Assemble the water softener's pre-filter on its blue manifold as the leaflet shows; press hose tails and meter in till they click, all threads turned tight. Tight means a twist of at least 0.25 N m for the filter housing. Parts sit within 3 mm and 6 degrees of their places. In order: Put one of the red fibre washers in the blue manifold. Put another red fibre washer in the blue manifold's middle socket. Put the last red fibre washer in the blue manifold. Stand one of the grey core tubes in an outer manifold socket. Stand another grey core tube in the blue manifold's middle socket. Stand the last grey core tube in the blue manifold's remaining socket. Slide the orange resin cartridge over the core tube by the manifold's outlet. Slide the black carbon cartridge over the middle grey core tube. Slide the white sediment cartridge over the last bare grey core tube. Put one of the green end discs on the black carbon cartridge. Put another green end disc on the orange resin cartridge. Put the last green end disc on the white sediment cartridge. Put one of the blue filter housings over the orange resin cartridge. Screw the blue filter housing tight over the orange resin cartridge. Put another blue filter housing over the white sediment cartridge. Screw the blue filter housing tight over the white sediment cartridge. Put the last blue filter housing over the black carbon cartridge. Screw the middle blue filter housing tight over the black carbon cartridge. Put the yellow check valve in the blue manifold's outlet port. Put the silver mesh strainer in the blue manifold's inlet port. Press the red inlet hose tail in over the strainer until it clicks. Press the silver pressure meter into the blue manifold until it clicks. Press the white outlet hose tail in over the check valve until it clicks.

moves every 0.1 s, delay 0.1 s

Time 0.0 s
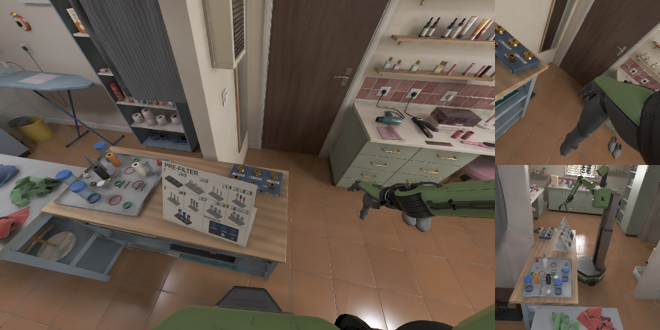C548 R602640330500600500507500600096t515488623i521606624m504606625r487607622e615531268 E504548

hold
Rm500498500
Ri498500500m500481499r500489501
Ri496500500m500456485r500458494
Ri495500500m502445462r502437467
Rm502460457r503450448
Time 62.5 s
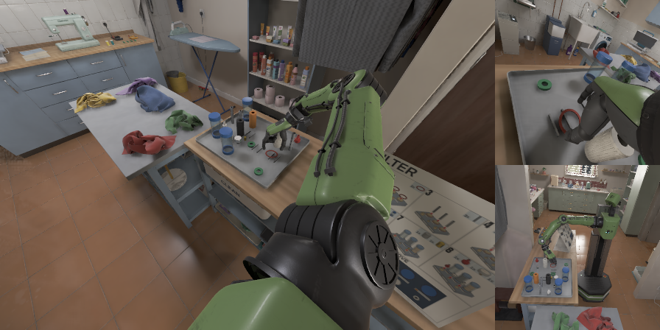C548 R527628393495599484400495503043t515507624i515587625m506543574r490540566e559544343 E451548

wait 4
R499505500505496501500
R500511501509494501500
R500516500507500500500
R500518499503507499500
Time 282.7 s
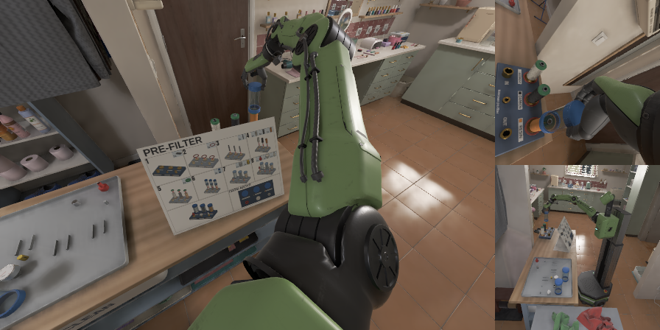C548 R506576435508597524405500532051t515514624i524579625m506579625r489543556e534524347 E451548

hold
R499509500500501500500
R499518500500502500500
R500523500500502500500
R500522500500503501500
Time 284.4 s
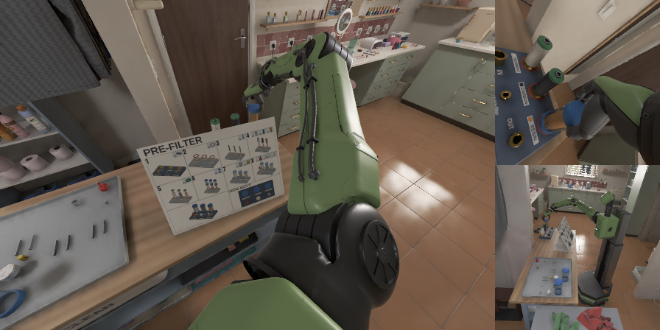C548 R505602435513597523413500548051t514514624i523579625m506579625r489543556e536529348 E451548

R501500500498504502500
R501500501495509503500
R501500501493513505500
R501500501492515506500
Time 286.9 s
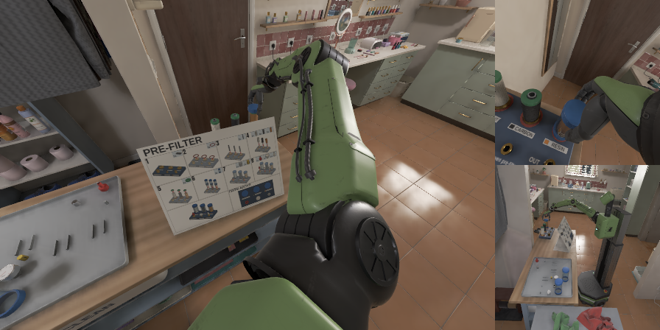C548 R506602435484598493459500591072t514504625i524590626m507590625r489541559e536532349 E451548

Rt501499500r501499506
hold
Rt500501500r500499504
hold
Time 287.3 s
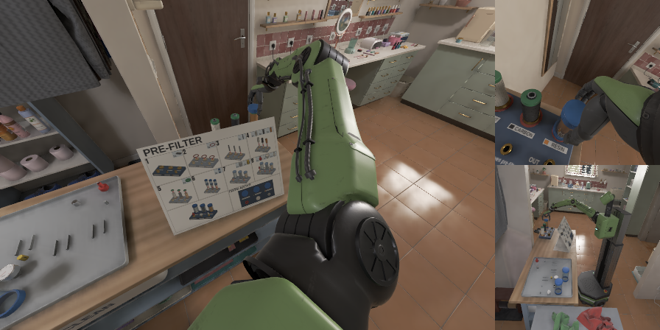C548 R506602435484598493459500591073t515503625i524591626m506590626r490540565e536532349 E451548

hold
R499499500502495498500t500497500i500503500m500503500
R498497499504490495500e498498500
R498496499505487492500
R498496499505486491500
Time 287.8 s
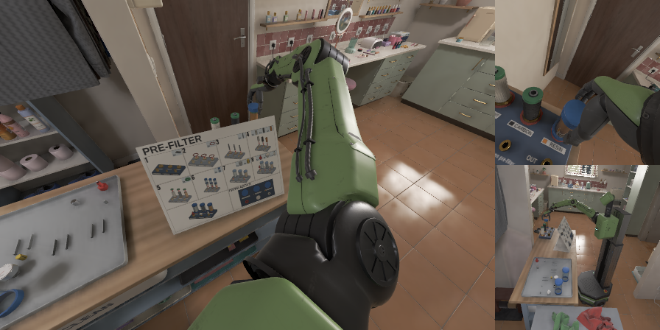C548 R506601435489599495451499587077t515501625i524593626m506592626r490540566e535531349 E451548

R499498499504488493500
R500498498503489494500
R506498494502489497500
R513498492501490499500
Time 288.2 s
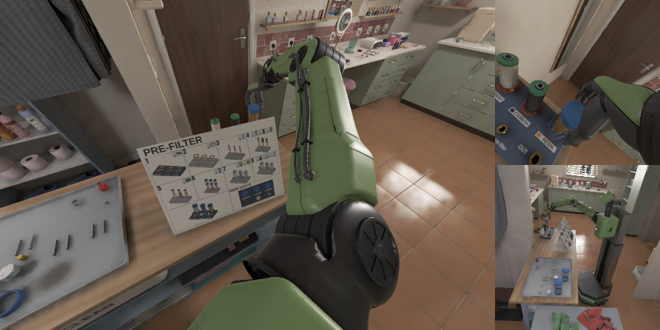C548 R506600435499600499438500578078t515500625i524593626m506593626r490540566e534531349 E451548

R519499497500497500500
R521500505500504500500
R521500505i499494501m500498500
R521500500500501500500i499492501m500500499
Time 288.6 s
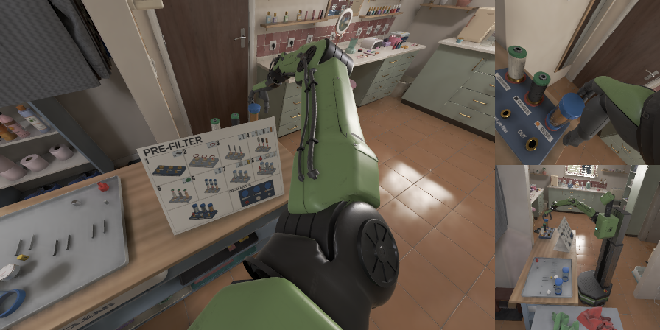C548 R514600435500600500434500575081t515500625i525600625m506593626r490540566e539533348 E451548

R520500495500496500500i499490501
R518500491500493500500i500489501
R514500488499491500500i501490501
R510500486499489500500i502492501
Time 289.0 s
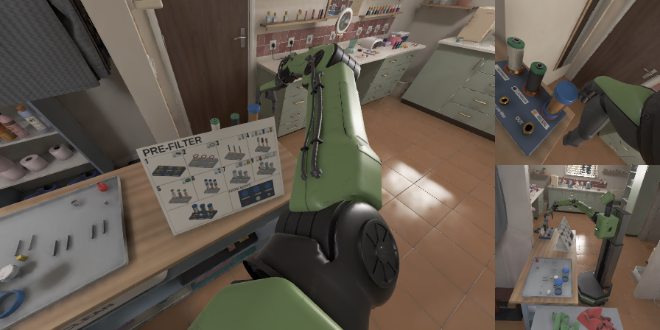C548 R520600434500600500431500572079t515500625i522595625m506594625r490540566e542534348 E451548

R505500485500487500500
R502500485500486500500i502498500
R497500486500486500500i502501500
R493500486500487500500i501505500
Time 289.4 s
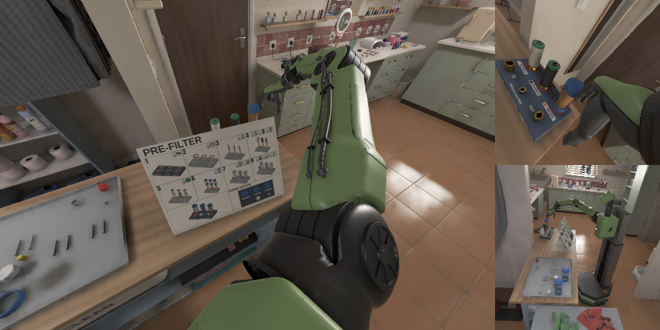C548 R523600428500600500417500557076t515500625i524587626m506594625r490540566e547534347 E451548

R491500486499487500500i500505500
R489501486499487499500i499504500
R485501489499490499500m502507501
R482502493499494500500m502510501
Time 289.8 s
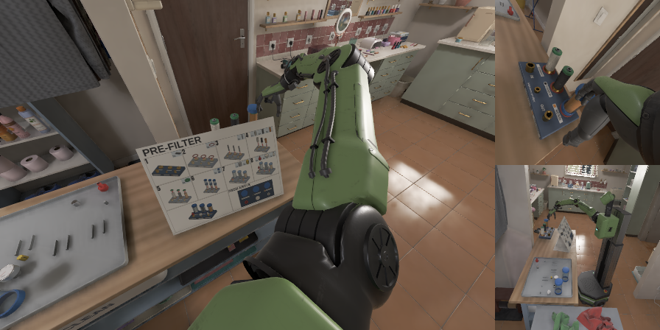C548 R520600423500600501409500541075t515500625i524592626m506586625r490540566e547533347 E451548

R480502497500499500500m502512501
R480502502500503499500m500513501
R481502506499507499500m499512500
R482502508500510499500
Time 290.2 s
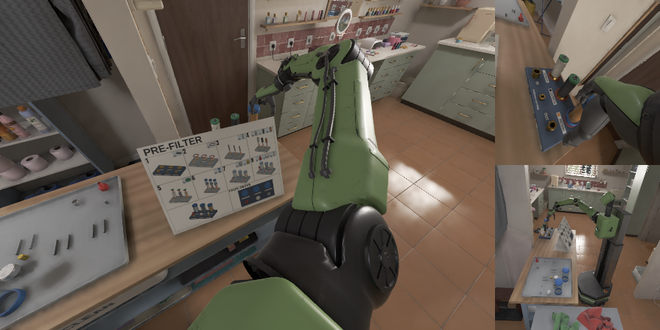C548 R514600422499600500408499539078t515500625i523593626m509593626r490540566e546532347 E451548

R485501511500512500500m497504500
R489500512500514500500m497501500
R494500514500514500500m497499500
R498500516500515500500m497497500
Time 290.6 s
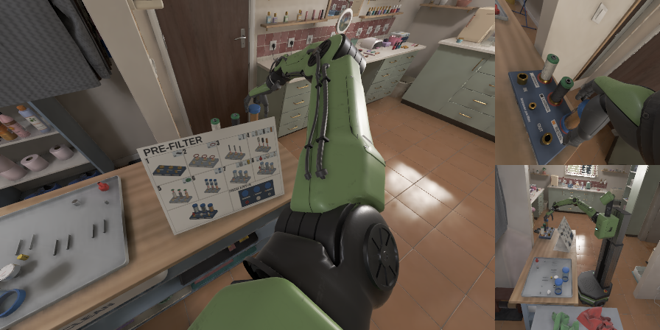C548 R507600425500600500415500553082t515500625i523593626m508600626r490540566e542530347 E451548

R506501519500517500500m498495500
R514501521501517500500m498493500
R519501517501513500500i500499500m498492499
R520500510500509500500m499493499
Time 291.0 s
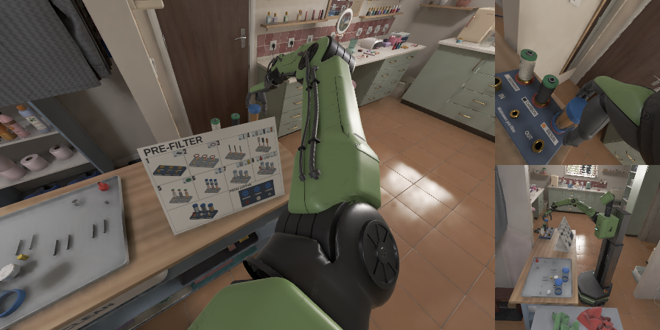C548 R509601432500600500429500571083t515500625i525597625m506598625r490540566e538531348 E451548

R520500504500504500500i499493501m501498500
R519500499500499500500i499491501
R518500495500496500500i499490501m501501501
R517500491500493500500i500489501m501501500
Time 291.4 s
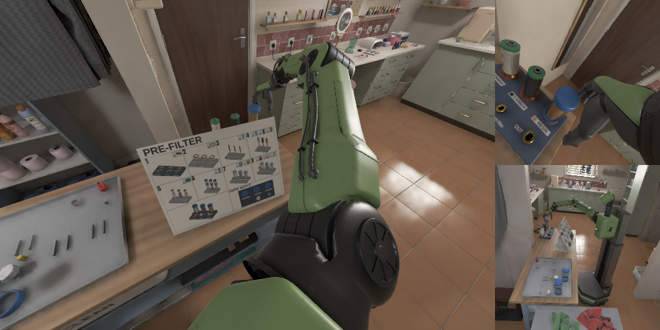C548 R517601435500600500435500576081t515500625i523599625m506593625r490540566e540534348 E451548

R514500488500489500500i501490501
R511500485500487500500
R506500485500486500500
R502500485500486500500i502500500
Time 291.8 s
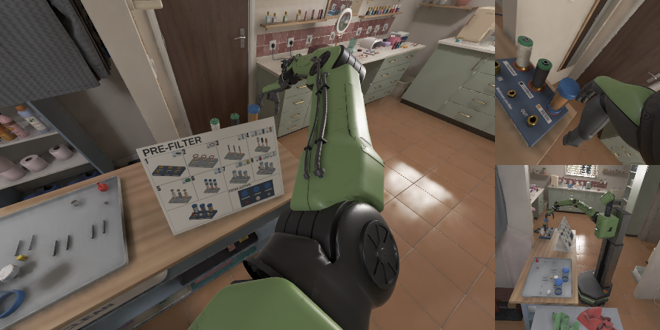C548 R523601431500600500425500567076t515500625i522588626m506593625r490540566e545535347 E451548

R497500486500487500500i501504500
R494500486499487500500i501505500
R491500486499487500500i500506500
R489501486500487499500
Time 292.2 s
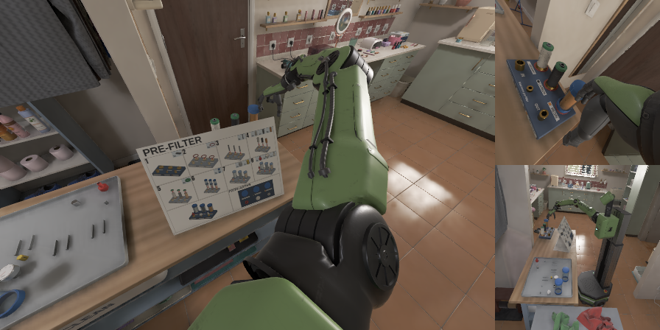C548 R523601426500600500414499551075t515500625i524590626m505590625r490540566e548534346 E451548

R485501489500490499500m502507501
R483502492499494500500m502510501
R487502496499497500500m501512501
Rm500513500
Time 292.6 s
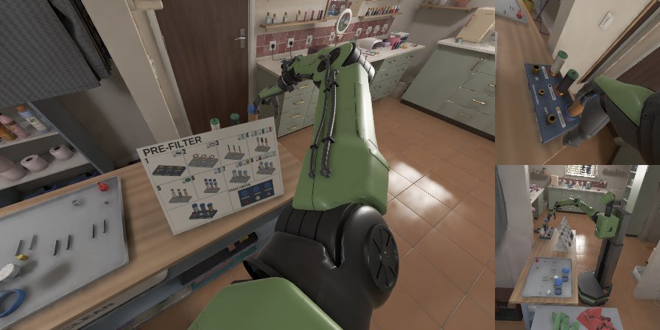C548 R518601422499600501408499539075t515500625i524593626m507586625r490540566e548533347 E451548

Rm499512500
Rm498510500
hold
Rm497507499
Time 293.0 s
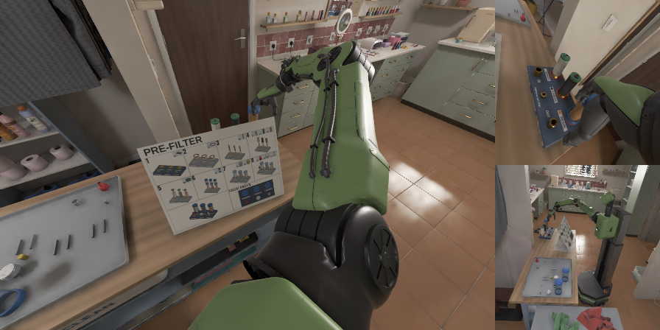C548 R517601421499600500407499537079t515500625i524593626m509595626r490540566e547533347 E451548

Rm496505499
hold
R499501503m495503500
R492501504500503499500m495502500
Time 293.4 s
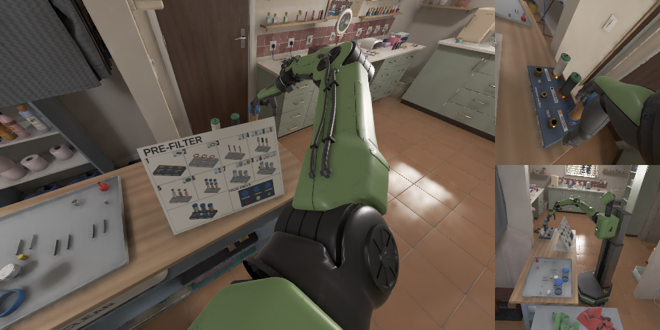C548 R516601421499600500407499537080t515500625i524593626m509597625r490540566e547533347 E451548

R485501505500505499500m494502500
R482501507500508499500
R483501510500510500500m495502500
R486501513501513500500
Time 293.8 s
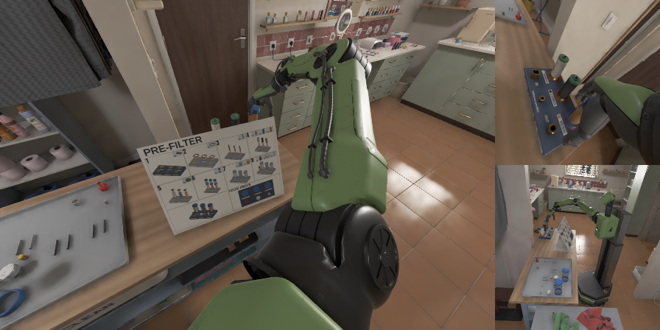C548 R511601422500600499410500543080t515500625i524593626m506596625r490540566e544531347 E451548

R489501515501515500500m496499500
R494501516500516500500m497497500
R499501517500516500500m498495500
R508501520501517500500m499494500
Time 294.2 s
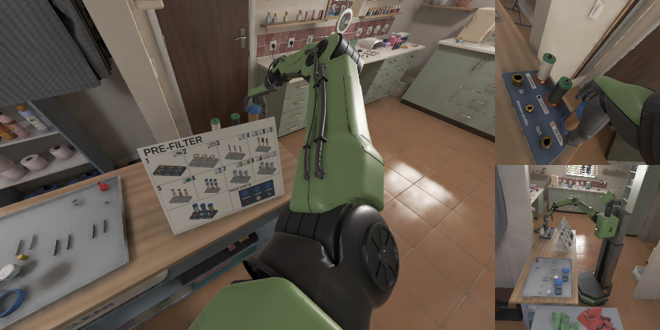C548 R506601426500600499418500557082t515500625i524593626m504600625r490540566e541530348 E451548

R515501521501518500500m499492500
R519501518500515500500m500490500
R520500511500510500500i499495501m500491500
R520500505i498492501m502495500
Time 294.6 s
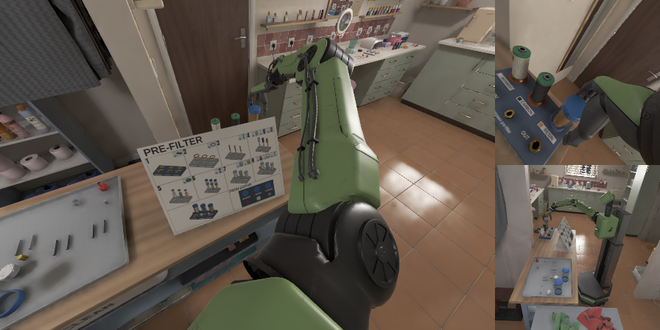C548 R512602434500600500434500575081t515500625i525600625m504592625r490540566e538533349 E451548

R520500501501501500500i499490501m502501500
R520500496500497500500i499489501m502503500
R518500492500493500500i501489501
R515500488500490500500i501490501m501502500
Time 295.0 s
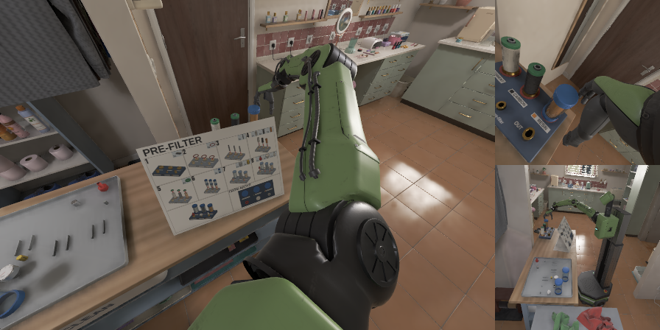C548 R519602434500600500433500574079t515500625i522595625m506592625r490540566e543534348 E451548

R512500486500488500500i502493501
R508500485500486500500
R503500485500485500500i501501500
R498500486500486500500i500505500
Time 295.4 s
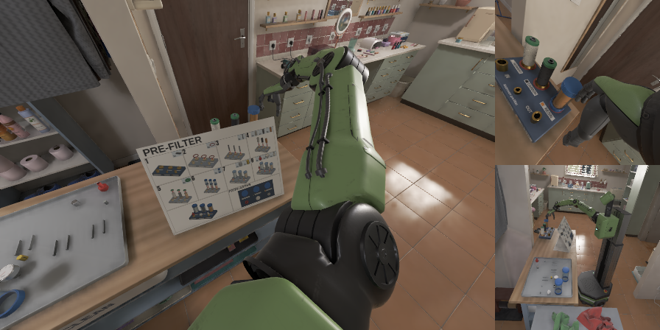C548 R524602430500600500422500563075t515500625i524587626m507593625r490540566e547535347 E451548

R494500486500487500500i500506500
R491500486499487500500
R489500486499487499500
R485501489499490499500m501506501
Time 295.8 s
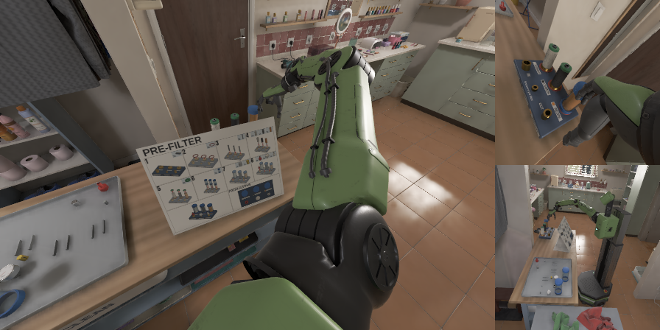C548 R522602424499600500412499547076t515500625i524592626m505589625r490540566e548534346 E451548

R481501493500494500500m501507501
R479501497500499500500m501509501
R478502500499503499500m501512500
R479501505499507499500m500512500
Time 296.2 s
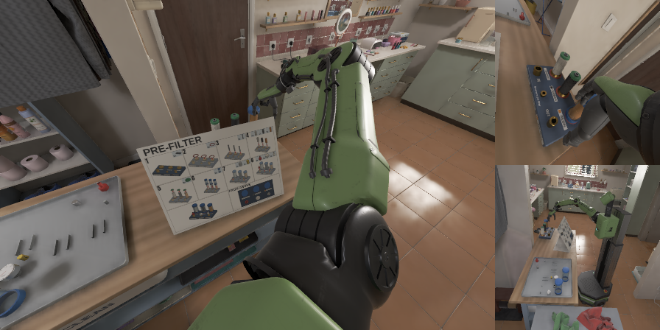C548 R516602421499600500408499538075t515500625i524593626m507587626r490540566e547533347 E451548

R480501508500510499500m498509500
R484500511500512500500m498505500
R488500512500514500500m498502499
R493500514500515500500m499499499
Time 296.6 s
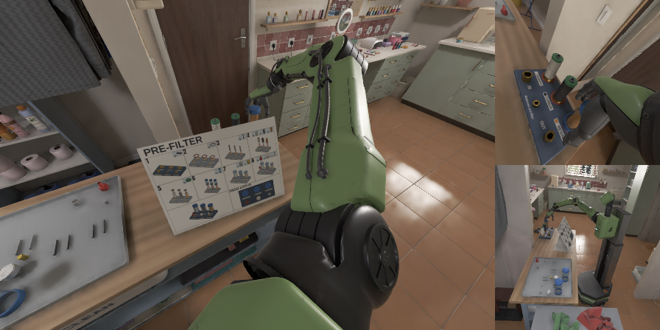C548 R508602423500600500413500549081t515500625i524593626m507599626r490540566e543530347 E451548

R498500516501516500500m499498500
R506500520501517500500m499497500
R514500521500517500500m499495500
R518501517500513500500m499494500
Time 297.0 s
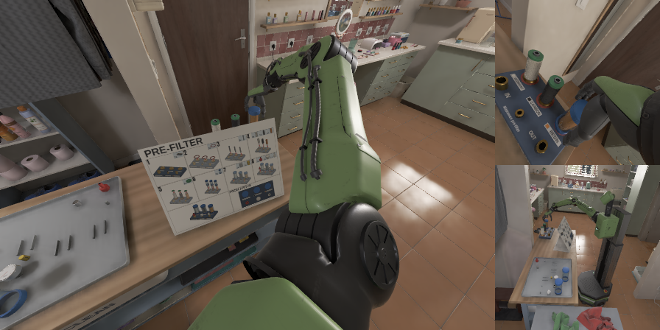C548 R507603430500600500427500568082t515500625i524593626m506600625r490540566e539531348 E451548

R520500512500509500500i498497500m499494500
R522500505i498495500m500497500
R521500500i498494500m501499500
R513500500501501500500i499493501
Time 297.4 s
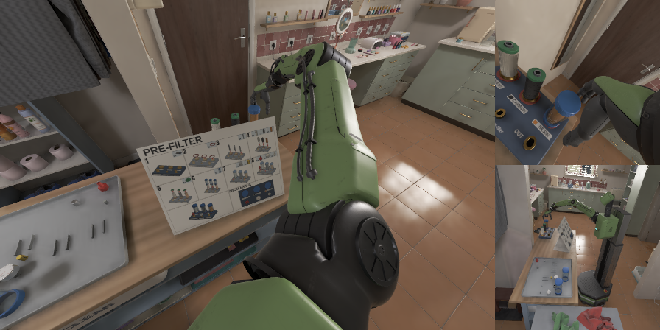C548 R514602435500600499437500578080t515500625i524597625m505593625r490540566e538534349 E451548

R501499503500503500500
R477500501500503500500
R458502497t500503500i501497500m500496500
R465502495503494497500t500505500i501498500m500497500
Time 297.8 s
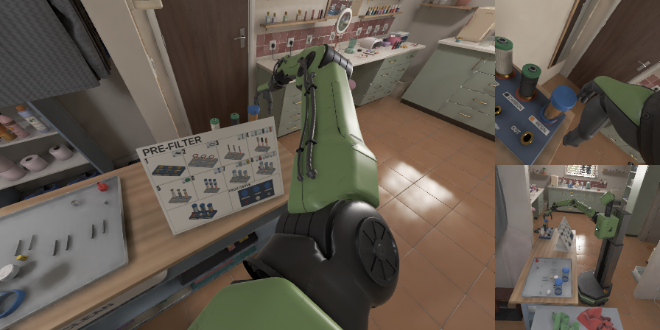C548 R514602436499600500439500580077t515500625i523591626m506593625r490540566e537534349 E451548

R484501496506487494500t500518500i500492500m500491500r500501498
R498500497508484493500t501531497i499485499m500485498r500500497
R500501498508484493500t500497500i500502500m500501501r500500501
R499501499506488494500t499489500m500507501
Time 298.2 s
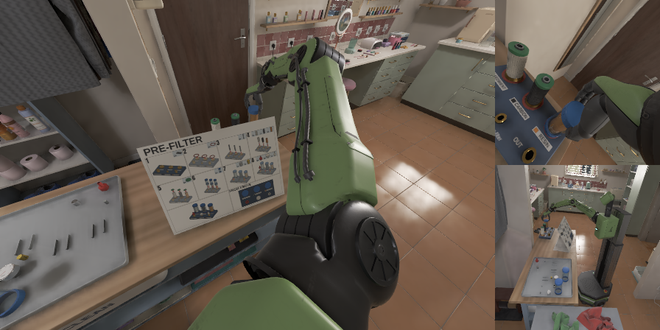C548 R505603435506600507428499570053t516514625i523582626m506583625r490541564e534531349 E451548

R498501499504492496500t497486500i501508500m500508501r500500502
R499501499t499494499i501503499m500503499
Rt500499500
Rt500502500i500499500m500499500
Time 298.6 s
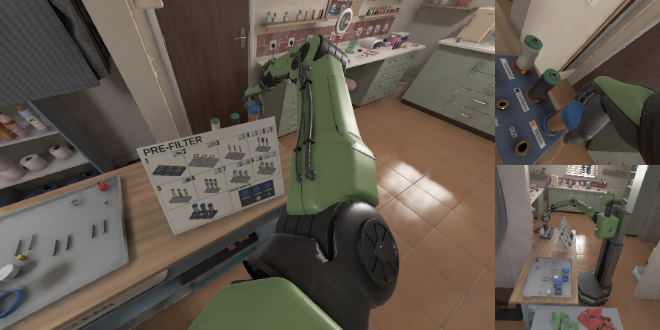C548 R505603435511598514420500560073t515502625i524590625m506590625r490540566e535530349 E451548

hold
hold
hold
hold
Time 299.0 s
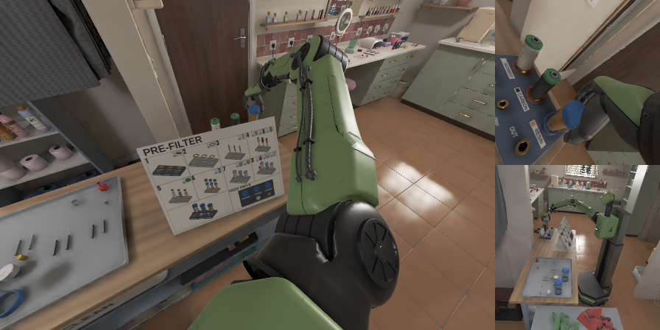C548 R505603435510598514420500560070t515504625i524589625m506589625r490540566e534531349 E451548

hold
Rt500507500i500492500m500492500
Rt500510500i500488500m500488500
Rt500510500
Rt500503500i500499500
Rt500499500i500499500m500499500
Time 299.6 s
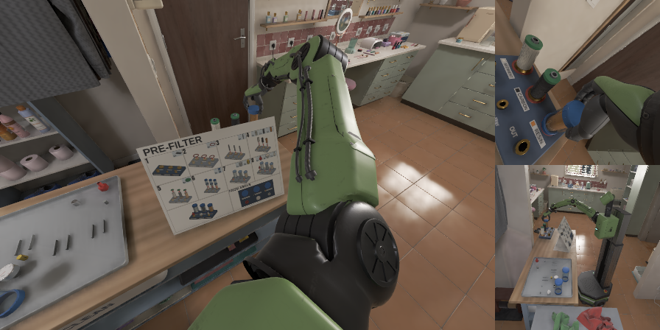C548 R505603435510598514420500560054t515512625i524581626m506580626r490540566e535531349 E451548

Rt501507499i499496500m500496499r500500499
Rt501515498i499492499m500492498r500500497
Rt501519497i499489499m500489497
Rr500500497
Rt501519497i499488498m500488497r500500497
hold
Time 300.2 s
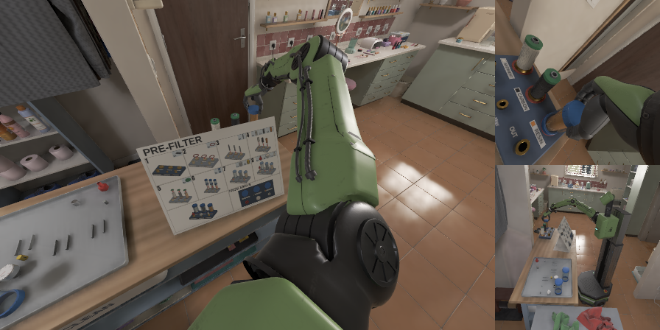C548 R505603435510598514420500560051t515514624i524580625m506580625r490540563e535531349 E451548

Rr500500497
hold
R501499500499502500500r500501497
R501499500497506502500
R501499500495510504500
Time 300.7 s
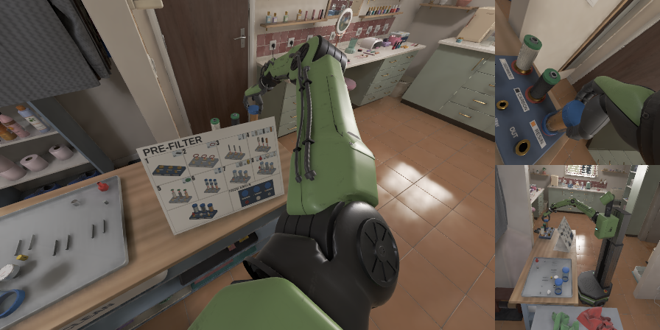C548 R505603435510599512422500563051t514514624i524580625m507580625r490541558e534531349 E451548

R501499501494513506500t503519497i499489499m499488498r500501498
R502499501494515506500
R502499501494515507500
R502499502494515508500t506519497r500501499
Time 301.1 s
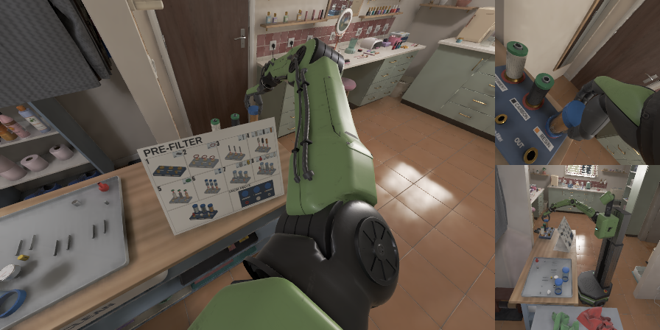C548 R505605434502600502435500576051t511514624i525579625m507580625r490542556e534532349 E451548

R503499502494515509500t509519497
R504499502494516509500
R504499502494516509500t511519497m499486497
R504500502495516509500
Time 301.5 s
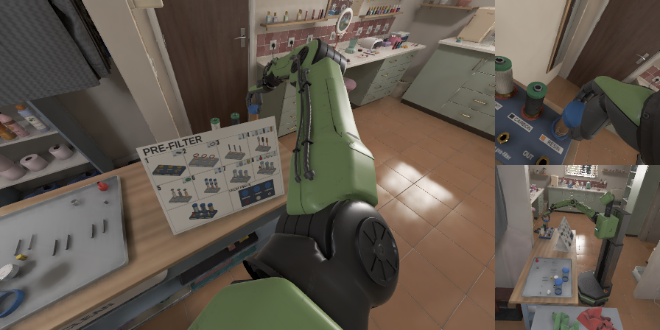C548 R505603435489599494452500588050t511514624i525578625m507581626r490543555e535532349 E451548

R504500502496515509500t511518498i497490499m498486497
R505500501496513508500
R505500501497511507500t513517498i497491498m497487497
R504501501498510506500t513516498m498486497
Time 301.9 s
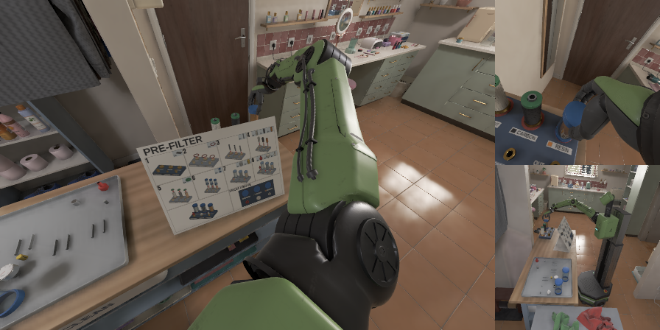C548 R506603434478597492465500594050t511515624i526579626m507581626r490543555e537532349 E451548

R504501501498510506500t513515498
R504500502499508504500t513516498
Rt511517497i496488498m499485496
R504500502500503501500t504517498
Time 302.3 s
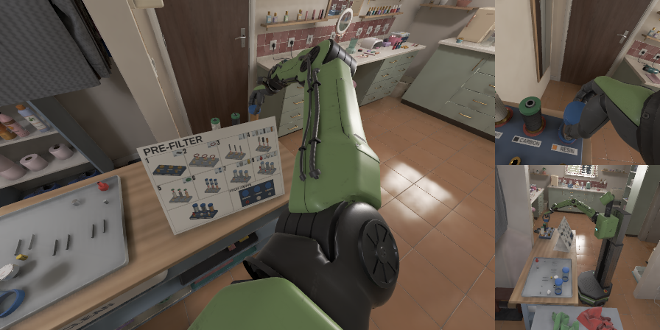C548 R506603435471595492473500596049t519515624i525578625m506581625r490543555e540532348 E451548

hold
Rt503517497m500485497
Rt502509499i498495500m500493499
Rt501500500i501500500m500499500
Rt501499500i500501500m499501500
Rt501497500i499502500m499502500
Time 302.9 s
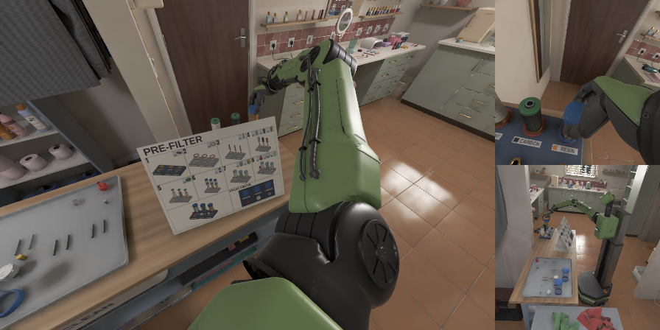C548 R506603435470595492474500597053t519514625i526581626m506583626r490543555e540532348 E451548

Rt500496500i499502500m500503500
Rt498492500i499507500m500507500r500499503
Rt497492500i499508500m500505500r500498506
R499499500t497495500i499506500m500503500r500498508
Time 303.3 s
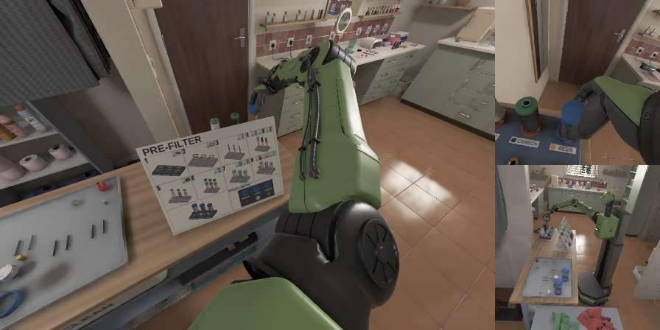C548 R506603435470595492475500597064t519508625i525586626m506588626r490542557e539532348 E451548

Rt497498500i499501500
R499500499r500499504
Rr500500503
R501500500
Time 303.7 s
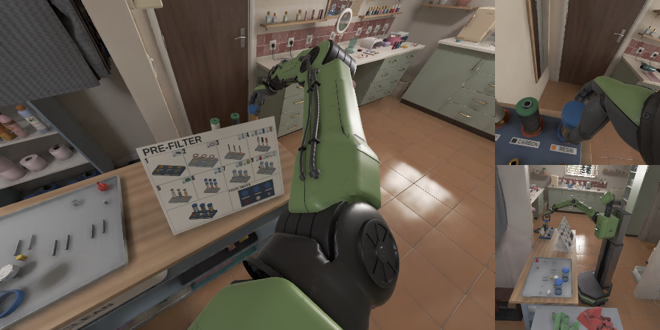C548 R506603435470595492475500597070t515504625i524589626m506589626r490540565e539532348 E451548

hold
hold
hold
R499487500500497500500
R498476499501492499500t500499500i500501500m500501500
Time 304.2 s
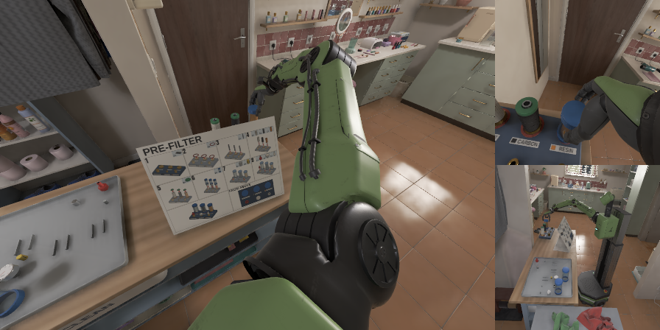C548 R506603435470595492475500597070t515504625i524589626m506589626r490541566e539532348 E451548

R495476496503488498500
R491484492504486496500
R486491488505484496500
R482495485504482496500
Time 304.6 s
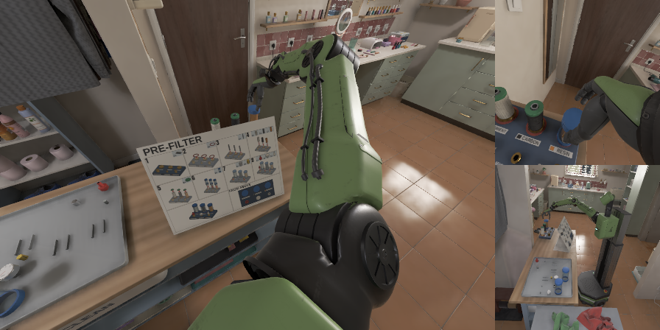C548 R504595434474596491461498592071t515504625i524590626m506590626r490541566e539530348 E451548

R480499482503482496500
R479500480503482497500
R480499479504482497500
R481500477504482497500
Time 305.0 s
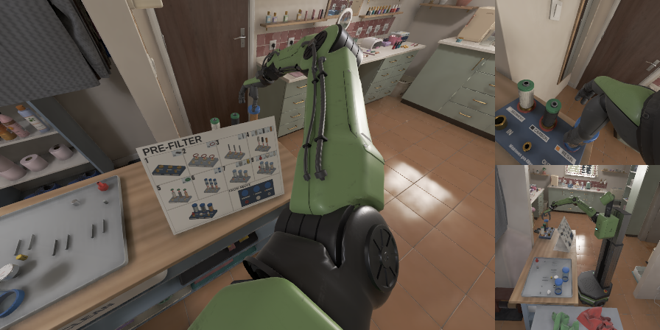C548 R496594427482598491438496578071t515504625i524590626m506590626r490541566e539526347 E451548

R481501476503482497500
R481502476503483497500
R482503475503483498500
R483504474503482498500
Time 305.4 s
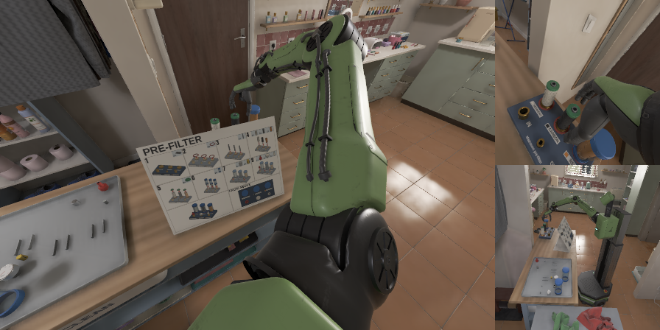C548 R489594418489599493419495559071t515504625i524590626m506590626r490541566e539523346 E451548

R484504473503482497500
R484504473503482497500
R484504472503482498500
R485504472504482498500
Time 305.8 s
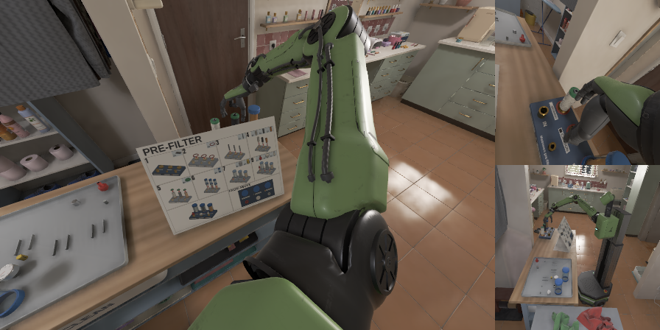C548 R482596407494600495407496536071t515504625i524590626m506590626r490541566e538520345 E451548

R487504473503484498500
R489503476503486499500
R493501485502491499500
hold
